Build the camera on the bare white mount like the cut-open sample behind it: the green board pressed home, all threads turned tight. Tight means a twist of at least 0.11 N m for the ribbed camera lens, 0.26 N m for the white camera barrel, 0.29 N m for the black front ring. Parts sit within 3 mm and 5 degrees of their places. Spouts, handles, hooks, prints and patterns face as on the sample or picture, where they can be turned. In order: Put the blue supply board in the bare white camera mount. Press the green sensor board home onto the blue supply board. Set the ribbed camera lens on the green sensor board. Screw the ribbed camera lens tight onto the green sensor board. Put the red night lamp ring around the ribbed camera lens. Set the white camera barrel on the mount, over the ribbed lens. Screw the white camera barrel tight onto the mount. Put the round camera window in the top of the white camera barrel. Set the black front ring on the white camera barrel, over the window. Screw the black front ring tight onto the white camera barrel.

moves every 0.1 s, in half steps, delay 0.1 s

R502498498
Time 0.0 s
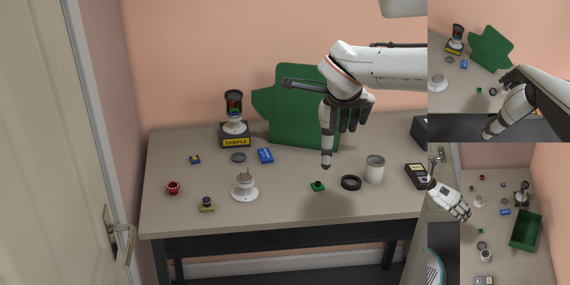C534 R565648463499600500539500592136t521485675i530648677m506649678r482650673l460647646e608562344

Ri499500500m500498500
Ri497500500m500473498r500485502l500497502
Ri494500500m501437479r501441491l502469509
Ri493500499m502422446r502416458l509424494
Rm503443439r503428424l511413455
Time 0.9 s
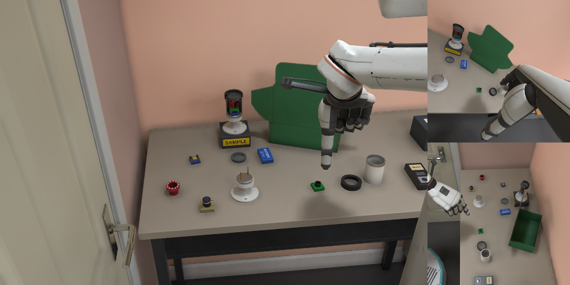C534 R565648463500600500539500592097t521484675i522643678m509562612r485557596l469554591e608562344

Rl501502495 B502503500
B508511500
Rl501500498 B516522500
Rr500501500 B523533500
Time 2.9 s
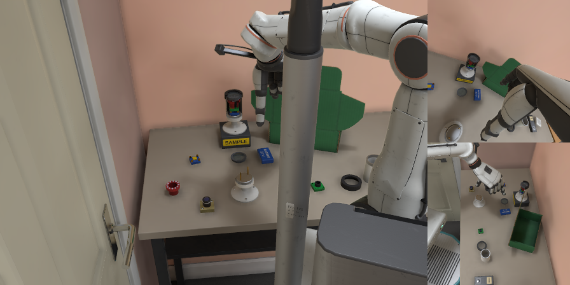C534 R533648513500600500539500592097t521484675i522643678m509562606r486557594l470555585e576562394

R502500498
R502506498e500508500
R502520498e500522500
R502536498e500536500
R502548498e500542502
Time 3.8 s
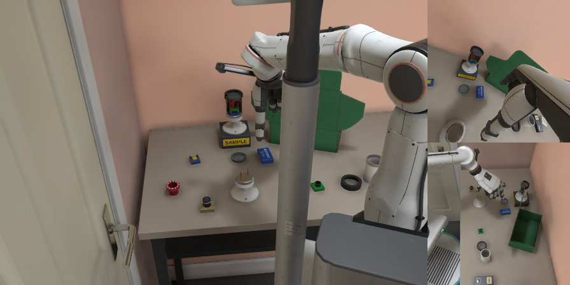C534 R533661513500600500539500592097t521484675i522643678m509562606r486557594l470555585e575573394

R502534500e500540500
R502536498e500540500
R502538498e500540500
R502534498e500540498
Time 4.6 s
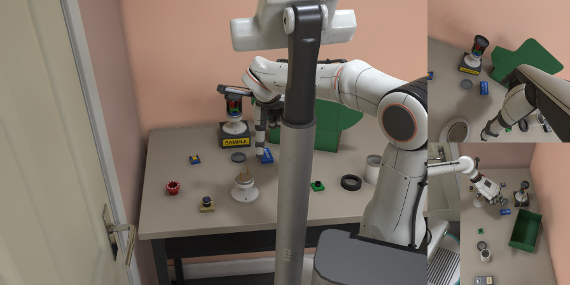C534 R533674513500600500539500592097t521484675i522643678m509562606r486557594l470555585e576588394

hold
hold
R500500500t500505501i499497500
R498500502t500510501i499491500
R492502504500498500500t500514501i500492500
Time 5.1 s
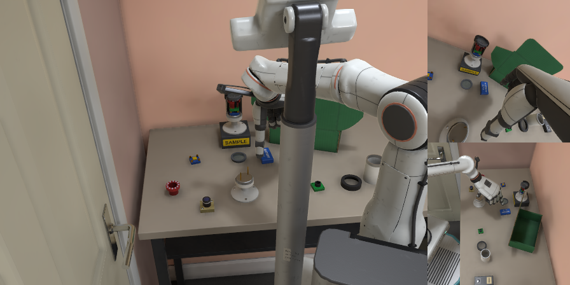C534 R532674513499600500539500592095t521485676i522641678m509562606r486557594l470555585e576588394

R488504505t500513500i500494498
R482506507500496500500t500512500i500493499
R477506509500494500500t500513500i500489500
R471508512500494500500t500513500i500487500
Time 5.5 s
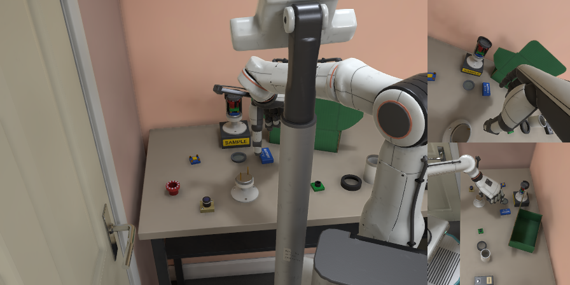C534 R530675514500600500538500593073t522502676i521630678m509562606r486557594l470555585e574588396

R467512514502492500500t500512500i500488500
R465514516502490502500t500510499i500489495
R465514516500488502500t500509494i500488487
R463514516500488500500t500510487i502488480
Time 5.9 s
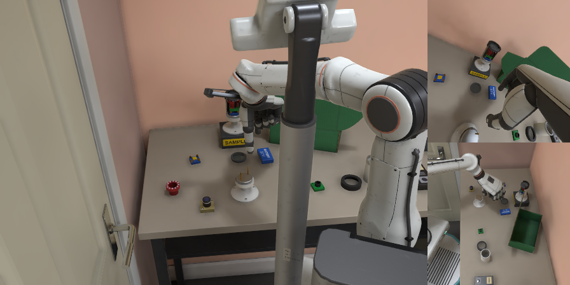C534 R522678518500600500532500595050t522517676i521614677m509562606r486557594l470555585e571588401

R463514516502486500500t500508486i502490484
R463514516502486502500t500504491i501496491
R463514518502486502500t501505490i500498498
R463514518502484502500t502508492i500500501
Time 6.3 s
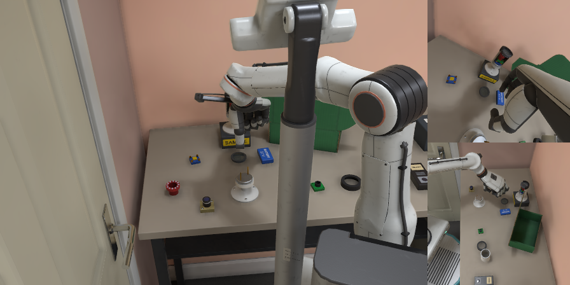C534 R514681522500600500522500598031t522528662i523600657m509562606r486557594l470555585e567588407

R463516516502484502500t502511492i501496500m500500497r500500497l500500498
R463516516502484502500t500502498i500499499m501500500r500500501l501500500
R463516516502484500500t499499504i501495497m500500499r500500499l500500499
R463516516500484500500t500496501i500502500m500500502r500500502l500500501
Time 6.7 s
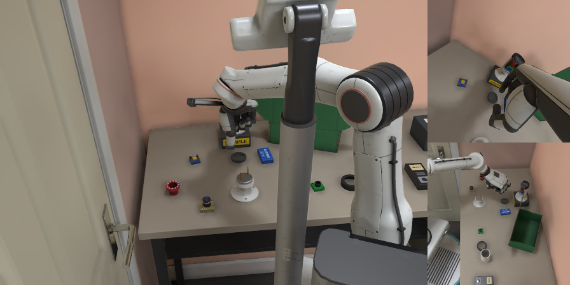C534 R505685526500600501510499599021t524538653i524598657m509562604r486557592l470555583e563590412

R463516516500484502500i500502501
R465518516502486502500r500500501
R465518516502486502500
R465518516502484502500
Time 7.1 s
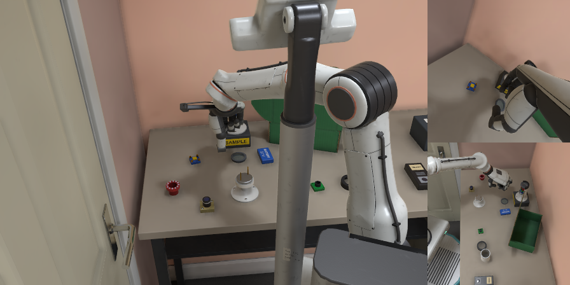C534 R497689530501600500499500600025t524534655i524599657m509562606r486557594l469555584e559591418

R465518516502484502500
R465520514502486502500
R465520514502488502500
R467520514502488502500
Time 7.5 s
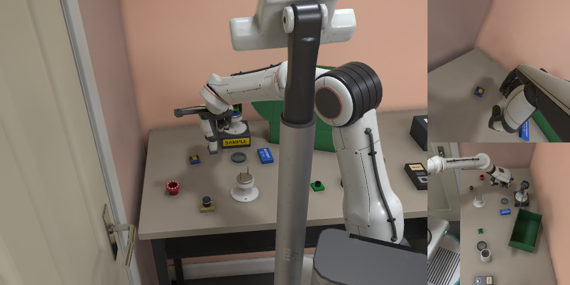C534 R489693534500600501487499599026t524534655i524600657m509562606r486557594l469555584e555594423

R469522514500490502500
R473522512500492502500
R477520509502492502500
R482518507502494500500
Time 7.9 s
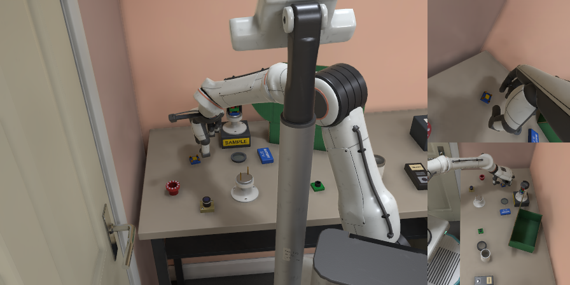C534 R481698537500600501479499598026t524534655i524600657m509562606r486557594l469555584e550597429

R486516505502496500500
R490518503500496502500
R494512502
R500510500
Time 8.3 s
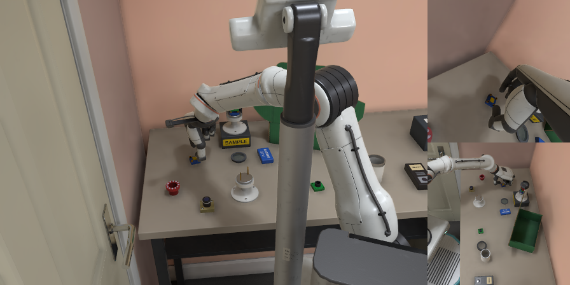C534 R478702539500600501475499597026t524534655i524600657m509562606r486557594l469555584e548599431

R500506498502498500500
hold
hold
hold
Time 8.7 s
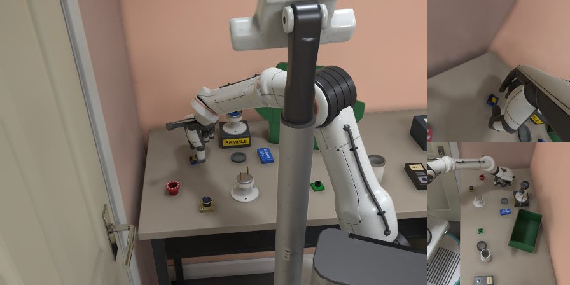C534 R477704539500600502474498597026t524534655i524600657m509562606r486557594l469555584e548599432

hold
hold
hold
hold
R504496498
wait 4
R500502498
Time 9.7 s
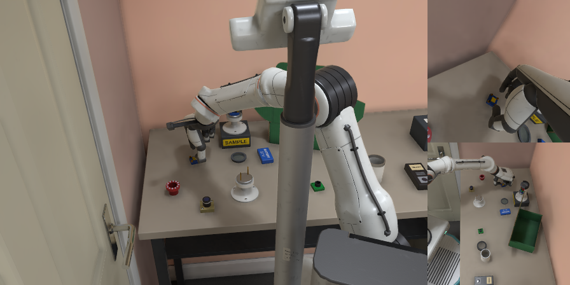C534 R478704539500600502474498597026t524534655i524600657m509562606r486557594l469555584e548599432

R498508498
R498510500
R500510500
R500508500
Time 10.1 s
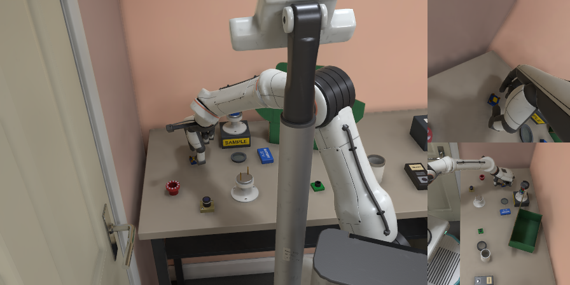C534 R477706539500600501474499597026t524534655i524600657m509562606r486557594l469555584e547599433

R500508498
R500508498
R502510498
R502512500
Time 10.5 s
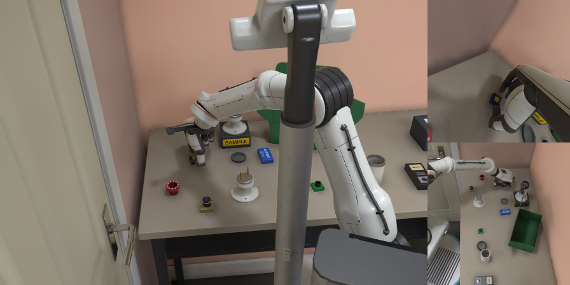C534 R477708539500600502474498597026t524534655i524600657m509562606r486557594l469555584e547600433

R502510500
R500510498
R500508498
R500510498
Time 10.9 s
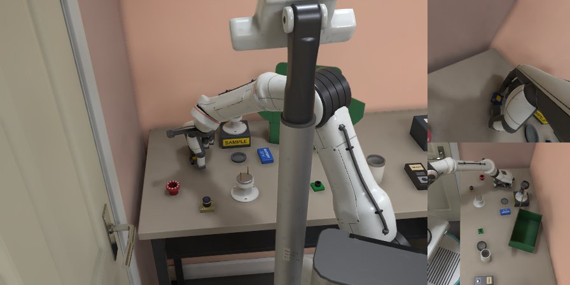C534 R477711539500600501474499597026t524534655i524600657m509562606r486557594l469555584e546601434

R500508500
R502498498
hold
hold
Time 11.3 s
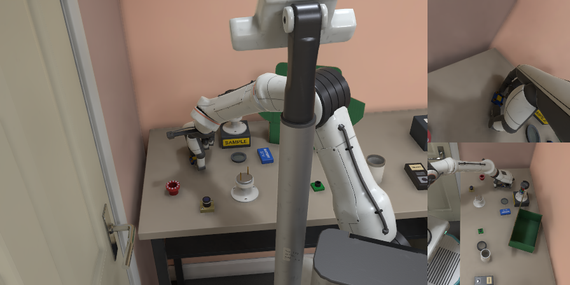C534 R477711539500600502474498597026t524533654i524599656m509562606r486557594l469555584e546601435

Ri499500500
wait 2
Rt500504500i500498500
R502498498t500507500i500495500
hold
Ri501495500
Ri501495500
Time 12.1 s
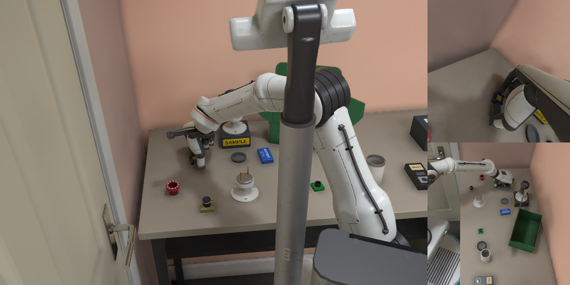C534 R477711539500600502474498597018t524539655i524596656m509562606r486557594l469555584e546601434

hold
Rt500501500i500495500
Rt500498500i499500500
Rt501500499i500499499m500500498r500500498l501500498
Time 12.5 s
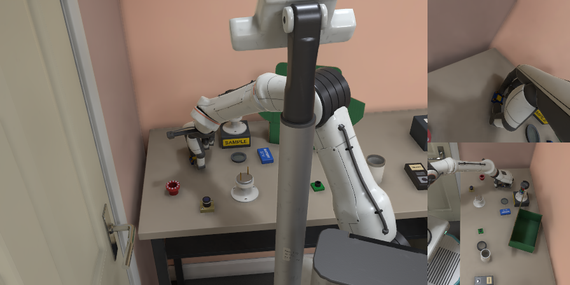C534 R477711539500600502474498597015t524540655i525591657m509562606r486557594l469555584e546601434

R502500498m500500496r500500496l501501496
Rt501503499i501497499m500499495r500500496
R500500498t500502500m500500495r500500496l500501497
R500502498i500498500m500500496r500501497l500501497
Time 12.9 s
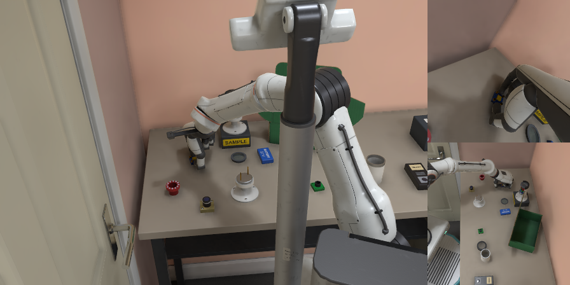C534 R477712539500600502474498597014t524540654i525590656m509561601r486557590l470556581e546601434

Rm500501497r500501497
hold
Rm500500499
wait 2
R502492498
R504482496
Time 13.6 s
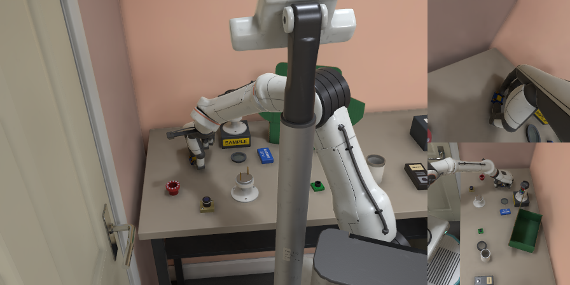C534 R477712539500600502474498597014t524540654i525590656m509562597r486558587l469557578e546601435

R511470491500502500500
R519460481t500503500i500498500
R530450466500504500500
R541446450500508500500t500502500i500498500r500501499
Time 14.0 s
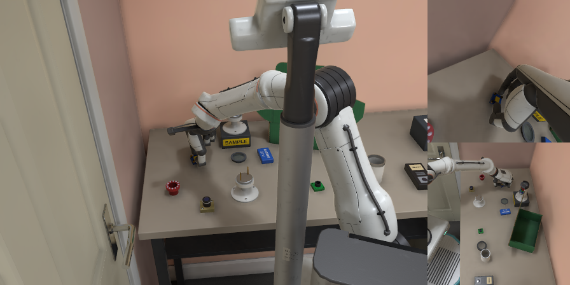C534 R479706537500600502475498597013t524541654i525589656m509562597r486558587l469557578e548598431

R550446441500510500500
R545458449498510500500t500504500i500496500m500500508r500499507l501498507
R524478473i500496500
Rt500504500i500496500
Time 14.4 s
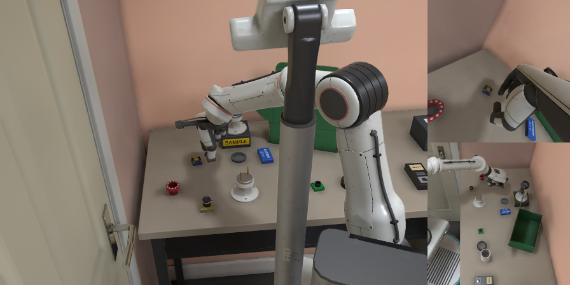C534 R488695526499600503482497598009t524544654i525587656m509562599r486558588l470557579e558592418

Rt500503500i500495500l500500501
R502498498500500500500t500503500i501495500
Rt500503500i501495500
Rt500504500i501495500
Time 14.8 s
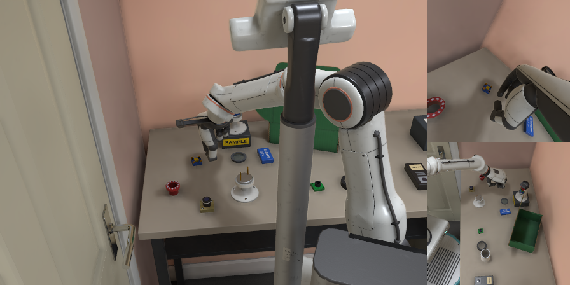C534 R488695525499600502482498598002t524548654i526582657m509562605r486557593l470555585e558592418

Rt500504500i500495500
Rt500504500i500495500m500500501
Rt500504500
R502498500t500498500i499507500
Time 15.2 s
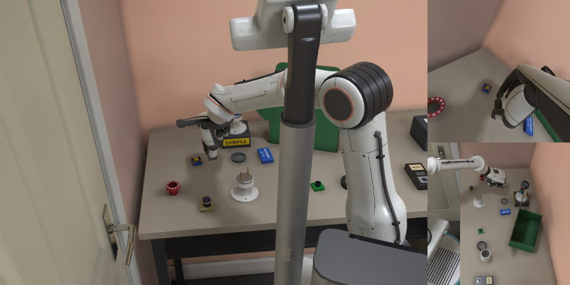C534 R489695525499600502482498598000t524553655i526576657m509562605r486557593l470555585e558591418

R498500504t500491500i498513500
R493502510t500485500i498518500
R487508519500498500500t499483501i498518500
R480514527500496500500
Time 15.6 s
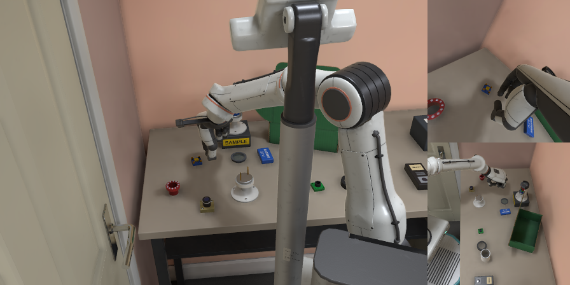C534 R488696526499600502482498598007t524546655i525587657m509562606r486557593l470555585e557592419

R476524535500496500500t499493500
R476528537500496500500t500498499
R480528529502496500500
R487526519502496500500
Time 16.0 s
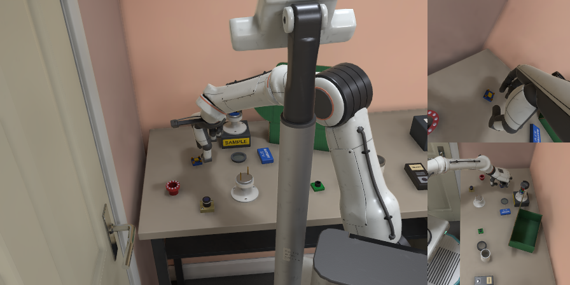C534 R483700534500600501479499598025t523534655i524600657m509562606r486557593l470555585e551596427

R493520510
R498512504
hold
R502500498
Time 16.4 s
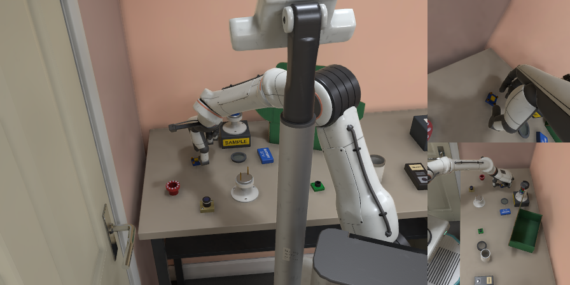C534 R480705537500600501477499597025t524534654i524600657m509562606r486557593l470555585e549598431

hold
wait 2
R500498498
R498502498
R494504500
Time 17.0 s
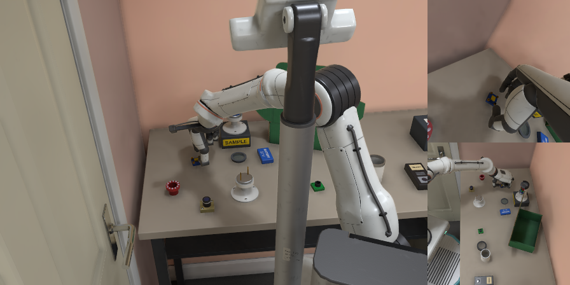C534 R480706537500600502477498597025t524534654i524600657m509562606r486557593l470555585e549598430

R494506500
R496508498
R498510498
R498510498
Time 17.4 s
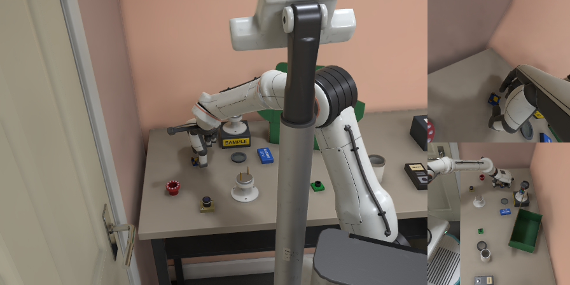C534 R479707537500600501477499597025t524534654i524600657m509562606r486557593l470555585e548599431

R498510500
R498508500
R498508498
R498508498
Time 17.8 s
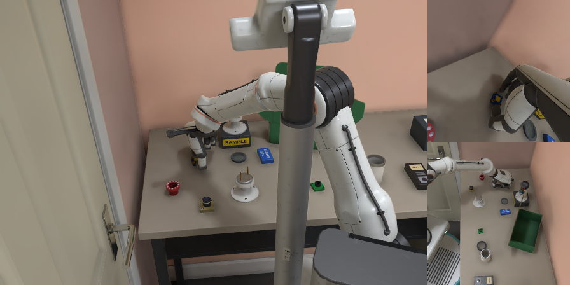C534 R478710537500600502477499597025t524534654i524600657m509562606r486557593l470555585e547599432

R500510498
R502510498
R502498498
hold
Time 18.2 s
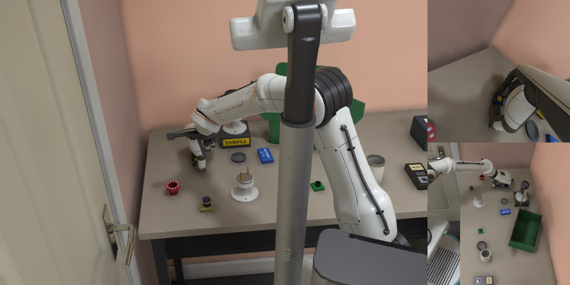C534 R478711537500600502477498597025t524534654i524599656m509562606r486557593l470555585e546600433

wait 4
Rt500502500i500499499
Rt501507500i501495500
hold
Ri500495500
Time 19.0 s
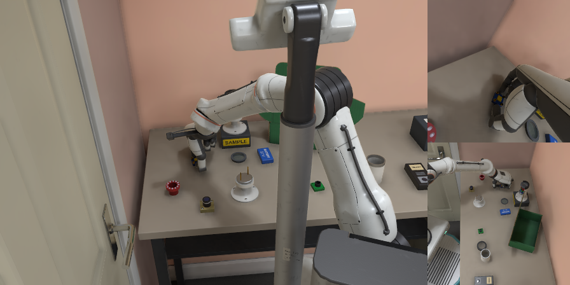C534 R478711537500600502477498597023t524536654i524598656m509562606r486557593l470555585e546600433

Ri500495500
Ri500495500
Rt500501500i501495500
Rt499498500i500499500
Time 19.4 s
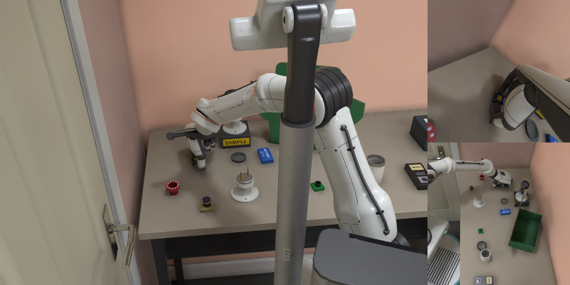C534 R478711537500600502477498597015t525541654i524592657m509562606r486557593l470555585e546600433

R502500498t500500499i500499499m500500498r500500498l500500498
Rm500500496r500500496l501501497
R502502498t500503499i500498499m500499495r500500496l501500496
Rm500500495r500501496l501501496
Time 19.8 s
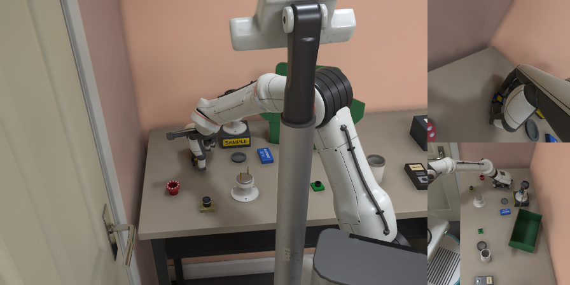C534 R478711537500600502477498597015t524540654i525591656m509562604r486557592l470556583e546600433

Rm500500496
R500502498i500498500m500501497r499501497l500501498
Rr499501498
Rt501502500l500500499
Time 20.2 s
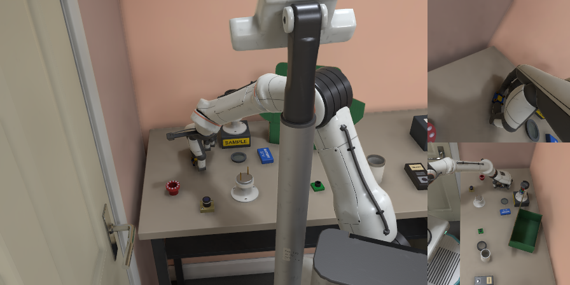C534 R478712537500600502478498597014t524541654i525590656m509562598r486558587l470557579e546600433

hold
hold
R502490498
R504480494
R511464487
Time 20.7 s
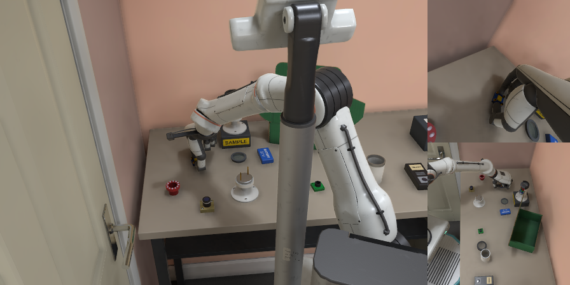C534 R478711537500600502478498597014t525541654i525590656m509562598r486558586l470557578e546600433

R522452475500504502500
R539442458500506502500
R552438441500508500500
R560438431500510498500
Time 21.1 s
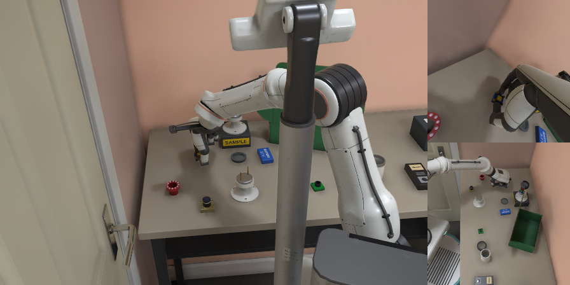C534 R482702532499600502480498598014t525541654i525590656m509562598r486558586l470557578e552595425

R562444428498512498500
R565450426498512498500
R567454424498512498500
R567460422496512498500
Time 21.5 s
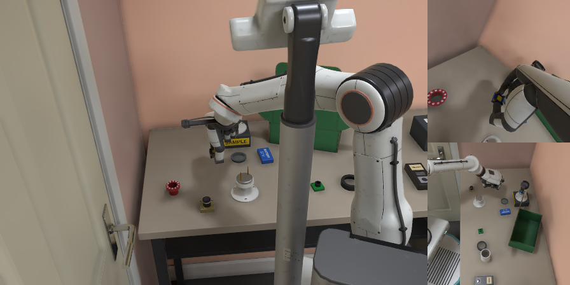C534 R496690517499600503488497599014t525541654i525590656m509562597r486558586l470557578e565589408

R569466422496512498500
R562480428498508498500
R554496439498506498500
R534512460496504498500
